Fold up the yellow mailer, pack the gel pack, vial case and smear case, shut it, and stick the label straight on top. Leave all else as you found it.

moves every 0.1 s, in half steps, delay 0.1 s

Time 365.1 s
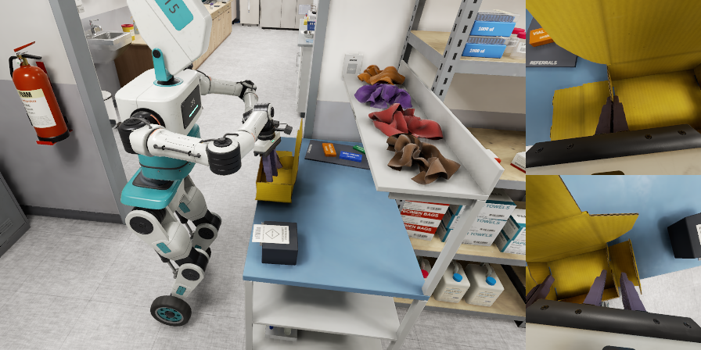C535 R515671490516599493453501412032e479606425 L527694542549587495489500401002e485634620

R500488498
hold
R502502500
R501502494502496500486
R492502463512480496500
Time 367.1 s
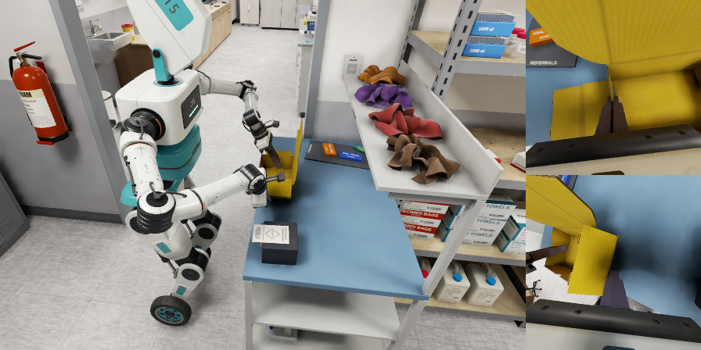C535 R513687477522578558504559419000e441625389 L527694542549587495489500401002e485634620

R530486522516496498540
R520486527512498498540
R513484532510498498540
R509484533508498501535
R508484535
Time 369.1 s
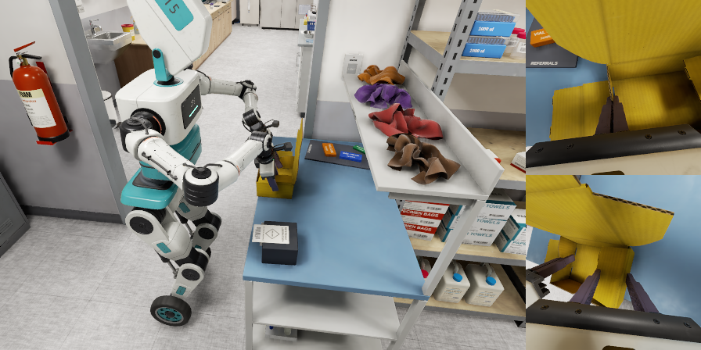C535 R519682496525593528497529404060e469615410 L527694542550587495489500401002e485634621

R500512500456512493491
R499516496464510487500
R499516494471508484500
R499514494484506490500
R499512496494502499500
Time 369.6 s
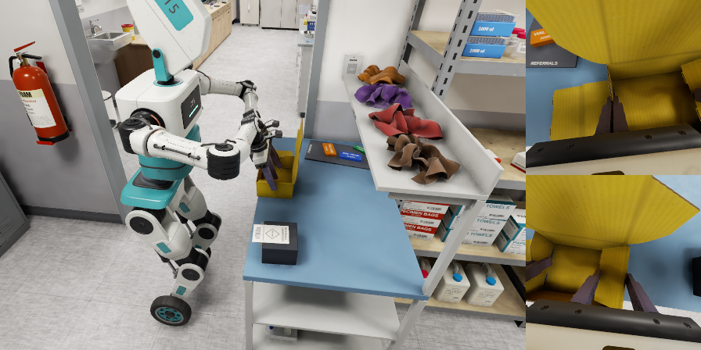C535 R518684495537593497490501401051e479611424 L527694542550587495489500401002e485634621

hold
hold
hold
hold
hold
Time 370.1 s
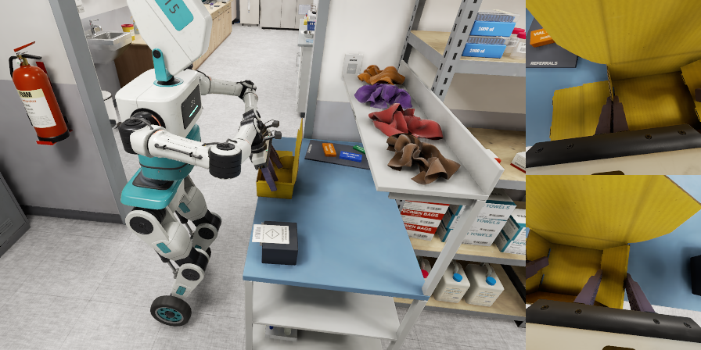C535 R518685495537593496489500401051e479611425 L527694542550587495489500401002e485634621

R501510496493502493495
R502518490487504484490
R500518490485506482492
R500514488486508486490
R501510482489506492500
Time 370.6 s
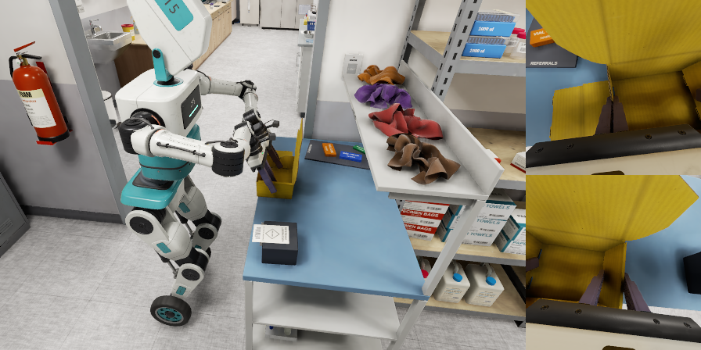C535 R518688493547587485485491402043e481612430 L527694542550587495489500401002e485634621

R500506476494504499490
R501502482496502501473
R503498491498500500467
R502496500
R504498499
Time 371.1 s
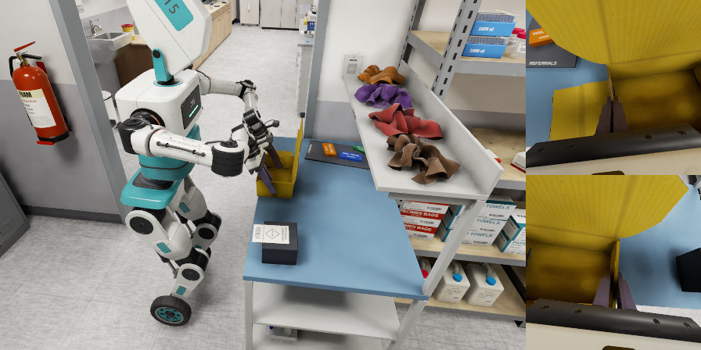C535 R518688490548586485485491401011e481612428 L527694542550587493489498401002e485634621

R506500497
hold
R508500497
R507500495
hold
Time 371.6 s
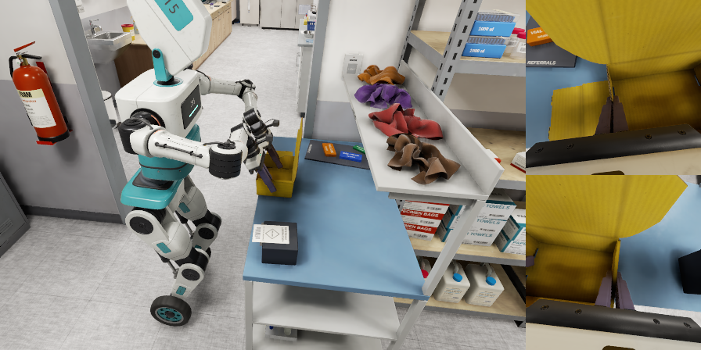C535 R518687490548587488487494401008e479611425 L527694542549587491489496401002e484634623

hold
R508504497492508499509 L500506502508498501522
R506506497494506501500 L501502504
R506506499496504501500
R506506499498504498500
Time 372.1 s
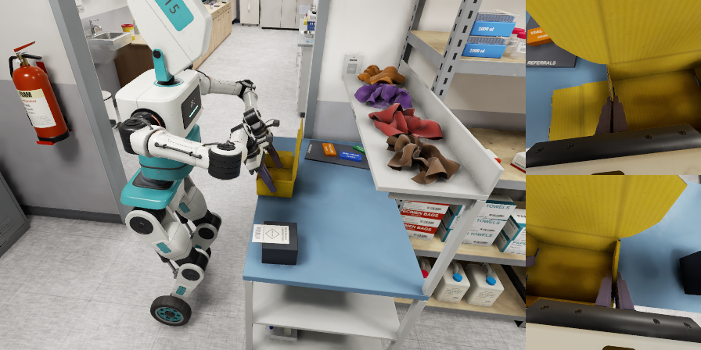C535 R518687490549587490488495401008e479611424 L527694542549587493489498401019e484634622

R506506501502502500500 L502500502
R504504501506500499509 L500494500
R502504502506498499500 L488460502499500508500
R501502504506496499500 L474424502495502519500
L470408501492504524500
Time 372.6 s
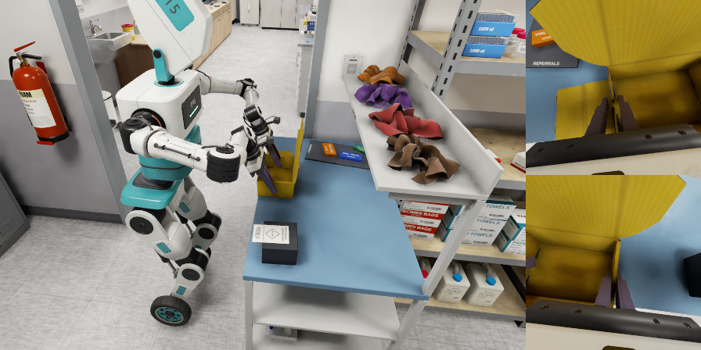C535 R519688490549587494489499401009e478612422 L525688543545589493489498401024e486632621

L472414490490506524497
L485442454486506525500
L500474419480504525500
L509492399477504524500
L510496395477504522497
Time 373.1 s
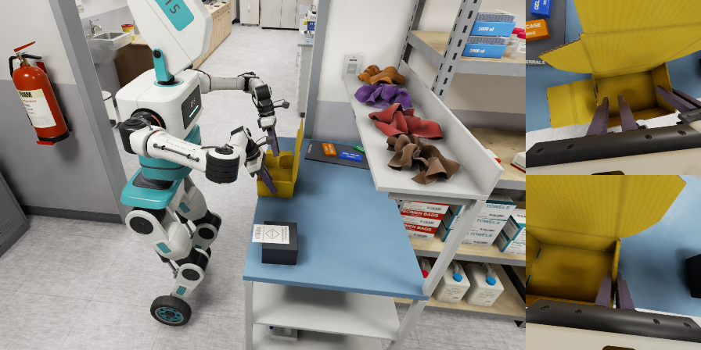C535 R519688491549587495490500401009e477612422 L522672527521595477487479403021e492625615

R500500500 L510498395477506522500
L510498395477506520497
L511500399477504520500
L510502407480502517497
L505514426487502510500
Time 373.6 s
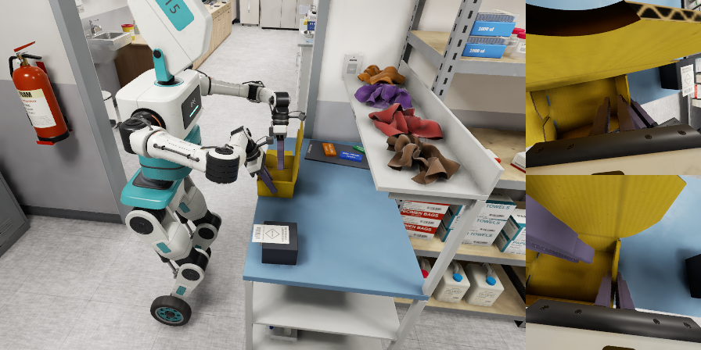C535 R519688491549587495490500401009e477612422 L524672499500591458489458410012e498630596

L498526448492502503497
L497528470496500501500
L498526486498498500497
L499524494
R502498502502500498500 L500524498
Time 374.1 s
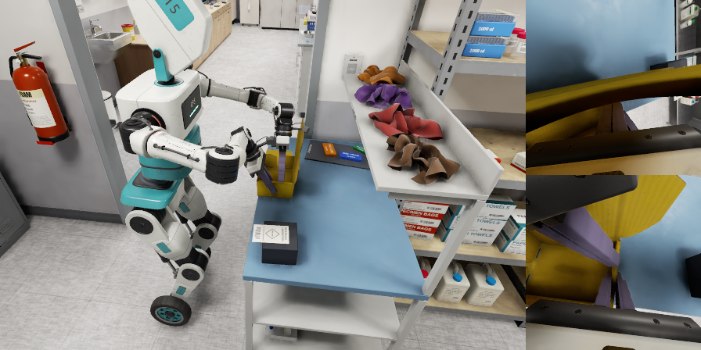C535 R518689490549587495490500401009e477613421 L524678491498589454490454412000e498633591

R502498502 L500528500
R502500500 L502532502
R502504498 L502538502504500499500
R501506496500500500510 L502542502
R501506496500500500504 L502544502
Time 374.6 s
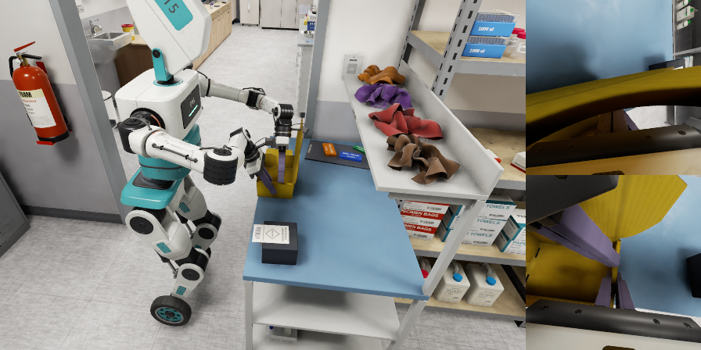C535 R518689490550587496490501401009e477613420 L523678491498588452489452413001e498634591

R502506498
hold
R504502497498500500497
R503502495498500500497
hold
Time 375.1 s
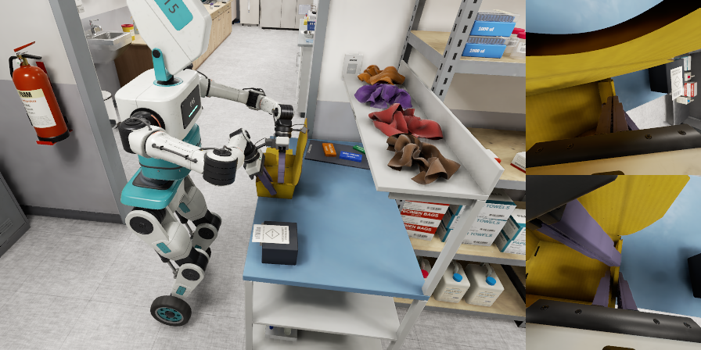C535 R518690490550587496490501400014e477613420 L523678491497587451489451413001e497634591

hold
hold
R503502495498502500496
R503502495498502500509
hold
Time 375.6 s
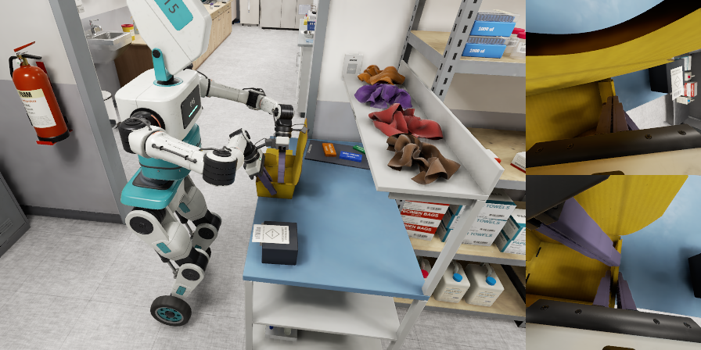C535 R518690490550587497490502401012e476614420 L523678491497587451489451413001e497634591

hold
R504496497 L503528504508498499495
R504490501 L503514504
L505502503
R502494502498500500500 L504490501
L504488499
